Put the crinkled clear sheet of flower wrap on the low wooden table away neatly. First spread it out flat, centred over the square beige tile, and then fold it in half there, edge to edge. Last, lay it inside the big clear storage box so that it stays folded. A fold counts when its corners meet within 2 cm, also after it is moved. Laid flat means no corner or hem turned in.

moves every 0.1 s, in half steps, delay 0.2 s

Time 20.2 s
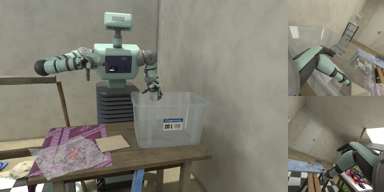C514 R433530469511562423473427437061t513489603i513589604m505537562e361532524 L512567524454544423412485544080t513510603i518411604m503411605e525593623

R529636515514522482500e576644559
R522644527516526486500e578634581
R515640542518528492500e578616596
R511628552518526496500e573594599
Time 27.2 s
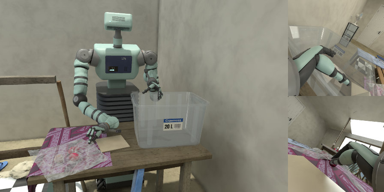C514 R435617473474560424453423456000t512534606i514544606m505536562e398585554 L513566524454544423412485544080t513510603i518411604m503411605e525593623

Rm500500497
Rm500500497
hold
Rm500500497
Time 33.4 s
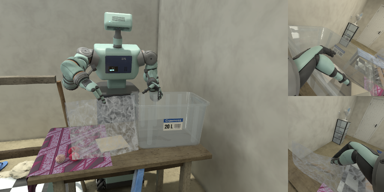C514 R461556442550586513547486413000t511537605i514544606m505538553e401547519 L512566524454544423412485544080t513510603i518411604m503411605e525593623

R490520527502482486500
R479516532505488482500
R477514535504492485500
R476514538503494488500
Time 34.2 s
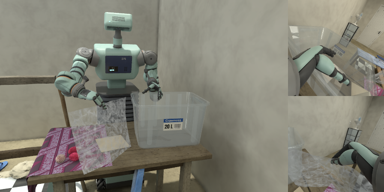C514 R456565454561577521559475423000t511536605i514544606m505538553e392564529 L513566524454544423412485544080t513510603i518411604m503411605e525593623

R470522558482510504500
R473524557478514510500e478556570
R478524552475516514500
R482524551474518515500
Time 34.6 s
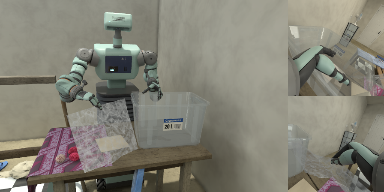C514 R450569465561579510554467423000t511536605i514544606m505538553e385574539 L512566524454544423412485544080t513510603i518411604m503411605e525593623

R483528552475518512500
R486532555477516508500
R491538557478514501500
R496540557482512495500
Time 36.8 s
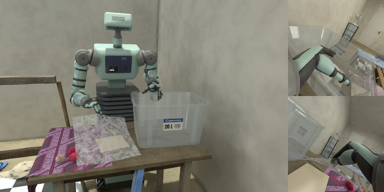C514 R448590494558574467534441427000t511536605i514543605m505538553e382593587 L512566524454544423412485544080t513510603i518411604m503411605e525593623

R531538529498494492500e490498511
R517548532497496495500
R504554531496500495500
R497556528
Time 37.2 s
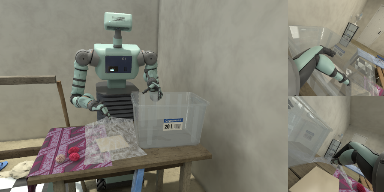C514 R456597500564571469534438429000t511536605i514543605m505538553e379592589 L513566524454544423412485544080t513510603i518411604m503411605e525593623

R497554526496502497500
R495554522497502499500
R493550519498504501500
R491542519501506502500
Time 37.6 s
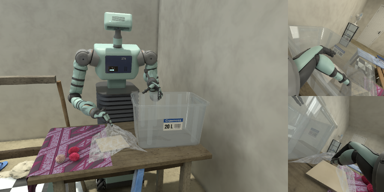C514 R456609505565568466532435431000t511536605i514543605m505538553e373591592 L513566524454544423412485544080t513510603i518411604m503411605e525593623

R490534520501508502500
R484520523500510504500
R480508527500510504500
R481502525502510504500
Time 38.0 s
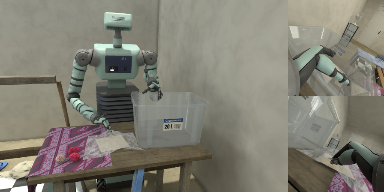C514 R454618509563569463529436429000t511535605i514544606m505538553e373590595 L512566524454544423412485544080t513510603i518411604m503411605e525593623

R485502520501508502500
hold
hold
hold
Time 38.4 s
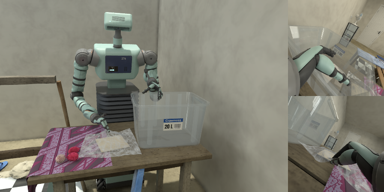C514 R450620514558571459525437427000t512535605i514543605m505538553e375590606 L513566524454544423412485544080t513510603i518411604m503411605e525593623

hold
R499496503
Rt501508497i501492497m500500502
Rt501497499i500503499m500500505
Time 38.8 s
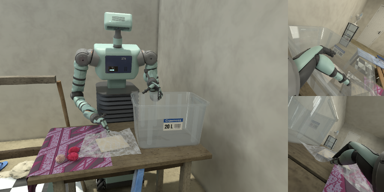C514 R450620514558570459525437427000t512535605i514543605m505538553e375590606 L513566524454544423412485544080t513510603i518411604m503411605e525593623

Rt501489499i499511500m500499509
Rt501488499i499513500
Rt501489499i499511500m500499503
Rt500495500i499505500m500500502
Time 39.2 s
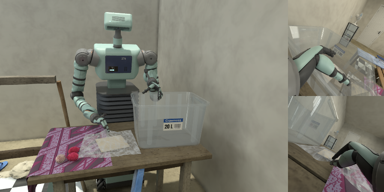C514 R450620514558571459526437427004t513527605i513551605m505537561e375590606 L513566524454544423412485544080t513510603i518411604m503411605e525593623

Rt500499500i500501500
hold
R499498507i500499500
R495498513
R493496519
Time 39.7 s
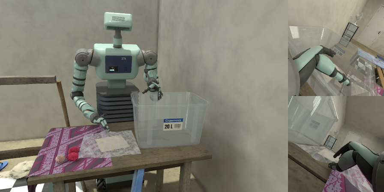C514 R450620514558571459525437427011t513523604i513556605m505536562e375590606 L513566524454544423412485544080t513510603i518411604m503411605e525593623

R493494523
R494496520
R494498516
hold
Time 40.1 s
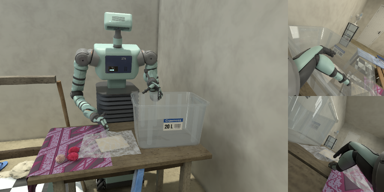C514 R449620517558571459526437427010t513523604i513556605m505536562e374589609 L513566524454544423412485544080t513510603i518411604m503411605e525593623

hold
R501498502
hold
hold
hold
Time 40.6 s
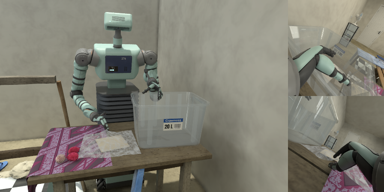C514 R448620519558571459526437427010t513523604i513556605m505536562e373588610 L513566524454544423412485544080t513510603i518411604m503411605e525593623

hold
R499498503 L499494503
R499500503501502502500e501492497 L499484503e500488500
Re498480490 L499472503e504474503
R501498502500500500500e491470480 L499466503498500501500e505462506
Re488466475 L499466503e504460509
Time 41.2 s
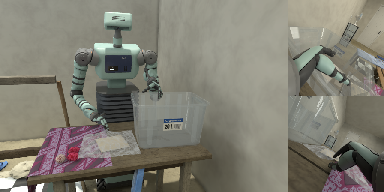C514 R448620519557571459525437426010t513523604i513556605m505536562e373586610 L512563524454544423412485544080t513510603i518411604m503411605e525590623

R498498501e487464473 L501468502e503458507
R498498501e491466476 L500470500e503462505
R500496500e495474480 L500478500e502470504
Re499484489 L500486500e502480504
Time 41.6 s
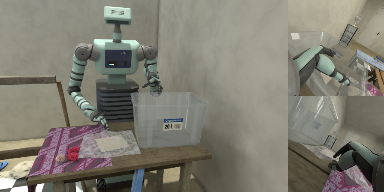C514 R448620520557571459525437427010t513523604i513556605m505536562e370579604 L512556524454543423412485544080t513510603i518411604m503411605e526581625

L500496500502500499500
hold
hold
L499494503
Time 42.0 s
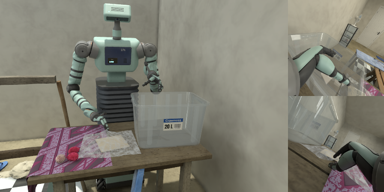C514 R448620519557571459525437426010t513523604i513556605m505536562e370576603 L512556524454544423412485544080t513510603i518411604m503411605e526579625

hold
R498496501497500499500
R499498498495500498500
R499500494495500498500
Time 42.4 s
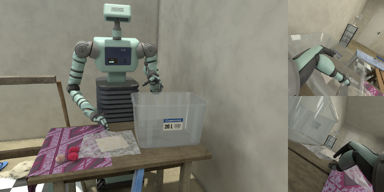C514 R448620519557571459525437427010t513523604i513556605m505536562e370576603 L512555524454544423412485544080t513510603i518411604m503411605e526579625

R500500487492502497500
R502500481490502498500
R504500480493502499500
R504496485495500498500
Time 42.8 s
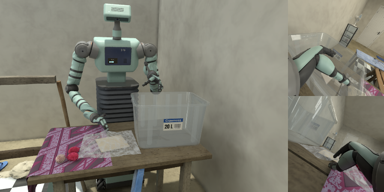C514 R448620516558567454524432430010t513523604i513556605m505536562e369576598 L512555524454544423412485544080t513510603i518411604m503411605e526579625

R501496493
hold
hold
R501496502t500503500i500498500
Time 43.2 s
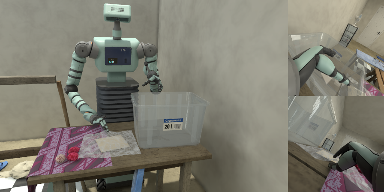C514 R449620514559566453523430432010t513523604i513556605m505536562e369576595 L512555524454544423412485544080t513510603i518411604m503411605e526579625

Rt500504500i500496500
Rt500504500i500496500
Rt500504500i500496500
Rt500504500i500496500
Rt500504500i501495500
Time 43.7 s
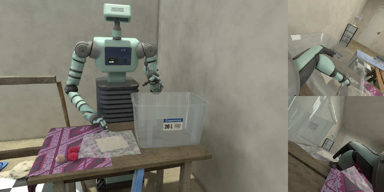C514 R449620514559566453523430432004t513527604i513552605m505537562e369577595 L512555524454544423412485544080t513510603i518411604m503411605e526579625

Rt500504500i501495500
Rt500504500i501495500
Rt500504500i501495500
Rt500505500i501494499
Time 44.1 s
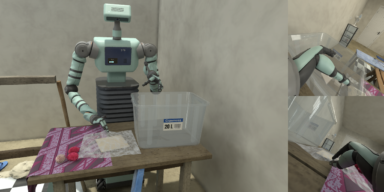C514 R449620514559566453523430432000t513531605i514547606m505537563e369577595 L512555524454544423412485544080t513510603i518411604m503411605e526579625

Rt500505500i501494498
Rt500506500i501493498
Rt500507499i500494498
Rt500506498i500495499
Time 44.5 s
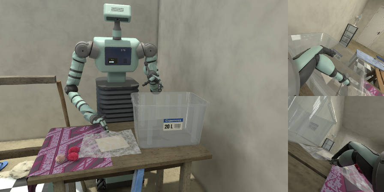C514 R449620514559566453523430432000t513534606i514545606m505537563e369577595 L512555524454544423412485544080t513510603i518411604m503411605e526579625

Rt501511496i501490496m500500498
Rt502517494i503485494m500500497
hold
Rm500500497
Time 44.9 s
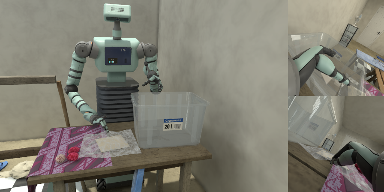C514 R449620514559566453523430432000t512535605i514545606m505537561e369577595 L512555524454544423412485544080t513510603i518411604m503411605e526579625

Rm500500497
hold
Rm500500497
R501496502
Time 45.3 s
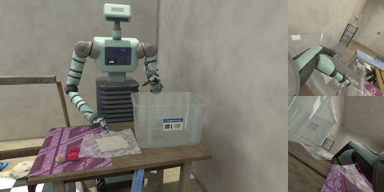C514 R449620514559566453523430432000t512535605i514545606m505537557e369577595 L512555524454544423412485544080t513510603i518411604m503411605e526579625

R503486501m500500498
R505472502m500500498
R508452503501498497500m500500498
R511436504501496497500m500501498
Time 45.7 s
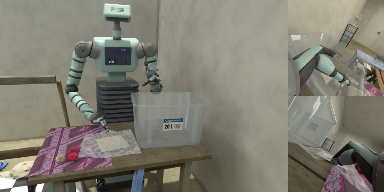C514 R449619514559566453523430432000t512535605i514545606m505537555e370577596 L512555524454544423412485544080t513510603i518411604m503411605e526579625

R511428504505494496500
R507426506510490493500
R503420507516486492500
R502416508523482492500
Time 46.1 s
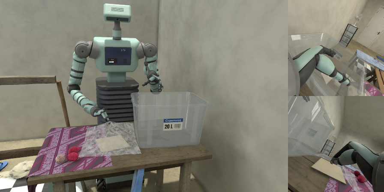C514 R452603515563566459524433430000t512536605i514545606m505538553e371577603 L512555524454544423412485544080t513510603i518411604m503411605e526579625

R498414510526482494500
R495416509528486498500
R492424506528498509500e529508486
R488430499526506519500t502515495e528508469
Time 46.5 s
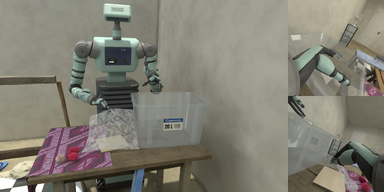C514 R451585517569569480531446422000t512536605i514545606m505538553e374578605 L512555524454544423412485544080t513510603i518411604m503411605e526579625

R481434491529508520500e518506443
R478438486532508516500
R476442482532506512500
R480444481531504510500
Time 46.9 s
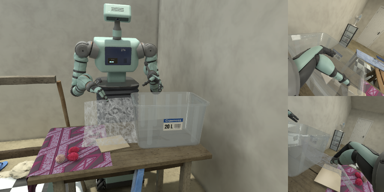C514 R447571516559580493532469410000t512536605i514545606m505538553e379579594 L512555524454544423412485544080t513510603i518411604m503411605e526579625

R488448484527506511500
R495454485521508512500
R498466490514506511500
R497478495508504507500
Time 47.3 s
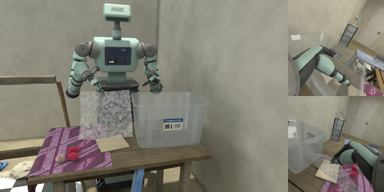C514 R444560512553585507529490405000t512536605i514545606m505538553e379575573 L512555524454544423412485544080t513510603i518411604m503411605e526579625

R497498499500500500500
hold
hold
hold
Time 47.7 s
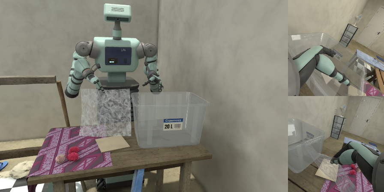C514 R445560512552585507529491405000t512536605i514545606m505538553e379575572 L513555524454544423412485544080t513510603i518411604m503411605e526579625

hold
hold
hold
hold
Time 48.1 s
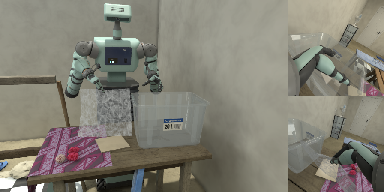C514 R445560512552585507529491405000t512536605i514545606m505538553e379575572 L513555524454544423412485544080t513510603i518411604m503411605e526579625

hold
hold
hold
hold
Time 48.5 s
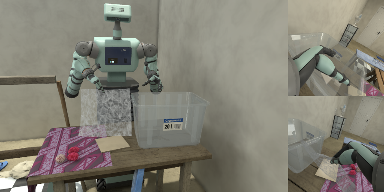C514 R445560512552585507529491405000t512536605i514545606m505538553e379575572 L513555524454544423412485544080t513510603i518411604m503411605e526579625

hold
Re525508510
Re549514519
Re545512516
hold
R499496503
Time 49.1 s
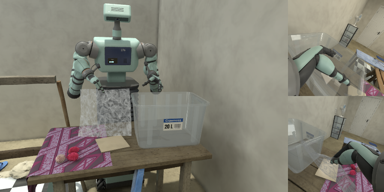C514 R444560512552585508529491405000t512536605i514545606m505538553e386577575 L512555524454544423412485544080t513510603i518411604m503411605e526579625

hold
hold
hold
hold
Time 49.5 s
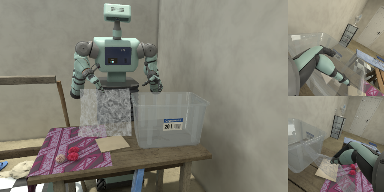C514 R444560512552585507529491405000t512536605i514545606m505538553e386577575 L512555524454544423412485544080t513510603i518411604m503411605e526579625

hold
R500494504501500502500
R501492506500500504500e486494484
R503488512501498506500e477490475
R504486518500496509500e478488473
R500490520500496509500
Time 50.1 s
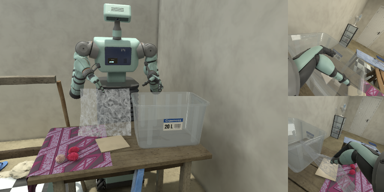C514 R444559513550586508529492405000t512536605i514545606m505538553e384576572 L512555524454544423412485544080t513510603i518411604m503411605e526579625

R499494522501496506500
R500496520500496504500
R500498515
R500498509
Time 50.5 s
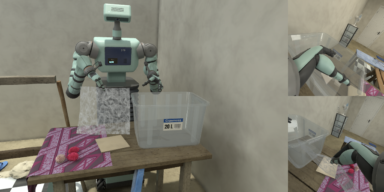C514 R445558517545589509532493406000t512536605i514545606m505538553e381575570 L512555524454544423412485544080t513510603i518411604m503411605e526579625

hold
R499496503
hold
R499498503498498501500
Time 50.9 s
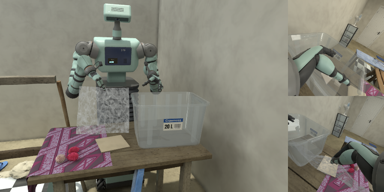C514 R445558518544589509533493406000t512536605i514545606m505538553e381575570 L512555524454544423412485544080t513510603i518411604m503411605e526579625

hold
R501498502500500500500
hold
hold
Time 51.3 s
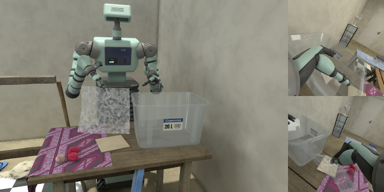C514 R445558519544589509534493406000t512536605i514545606m505538553e381575571 L512555524454544423412485544080t513510603i518411604m503411605e526579625

hold
hold
hold
hold
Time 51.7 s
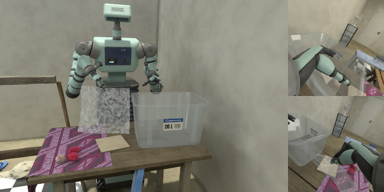C514 R445558518544589509534493406000t512536605i514545606m505538553e381575571 L512555524454544423412485544080t513510603i518411604m503411605e526579625

hold
hold
hold
hold
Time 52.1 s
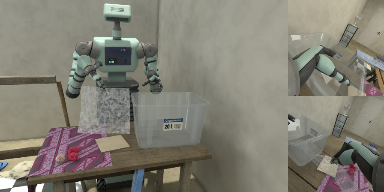C514 R445558519544589509534493406000t512536605i514545606m505538553e381575571 L512555524454544423412485544080t513510603i518411604m503411605e526579625

hold
hold
hold
hold
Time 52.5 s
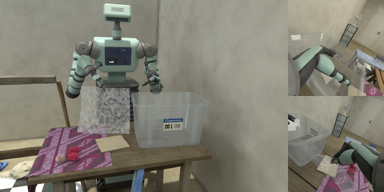C514 R445558519544589509534493406000t512536605i514545606m505538553e381575571 L512555524454544423412485544080t513510603i518411604m503411605e526579625

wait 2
L499494503
R498500501e502492514 L499484503e500486500
Re502482528 L499474503e504474503
Re498472534 L499466503e503464505
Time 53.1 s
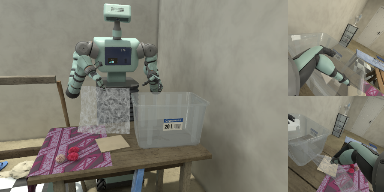C514 R445558518544589509534493406000t512536605i514545606m505538553e381575572 L512554524454544423412485544080t513510603i518411604m503411605e526578625

R500498504e497470537 L499466503e503460505
Re499468536 L501464502e503458505
Re499468531 L501468502500500500500e503460505
Re497470526 L500472500e503466505
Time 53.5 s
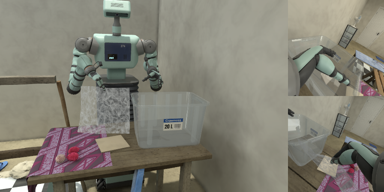C514 R445558519544589509534493406000t512536605i514545606m505538553e381568579 L512546524454544423412485544080t513510603i518411604m503411605e526570626

R498496501e498476519 L500478500e502474504
Re500486509 L501486502e501484502
L501496502
R501498502
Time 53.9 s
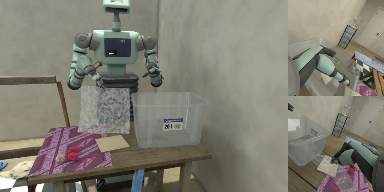C514 R444558519544589509534493406000t512536605i514545606m505538553e380563584 L512542524454544423412485544080t513510603i518411604m503411605e526564627

hold
hold
hold
hold
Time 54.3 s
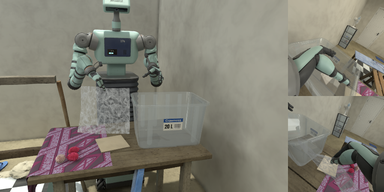C514 R445558519544589509534493406000t512536605i514545606m505538553e380563584 L512542524454544423412485544080t513510603i518411604m503411605e526564627

hold
R500496509
R498496519
R499498527
R500500529498500501500
R500508518
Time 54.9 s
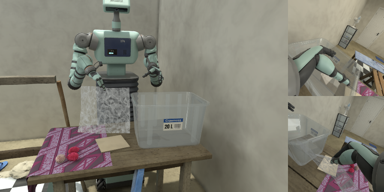C514 R444558521544589509534493406000t512536605i514545606m505538553e379563587 L513542524454544423412485544080t513510603i518411604m503411605e526564627

R498516505
R500520500
R500514500
R500506500
